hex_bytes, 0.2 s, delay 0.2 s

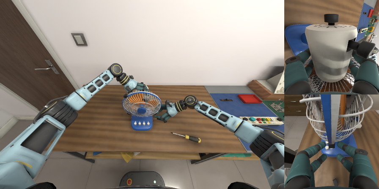R 99 550 332, -80 60 1, 1 0 100, 27, tips 19 -22 131, 19 21 131, -19 21 131, -19 -20 131. L -4 450 406, 65 75 -15, 76 -66 -1, 81, tips 19 47 131, 19 -50 131, -19 -50 131, -19 48 132. Base. Head 0 47. Camera 681, 0 73 68, 100 0 0

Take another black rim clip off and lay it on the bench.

800800800800800800E2980080D8008007E18008007E180080082680080080080080080080068B800800800800800800800800800800800800800800800800800
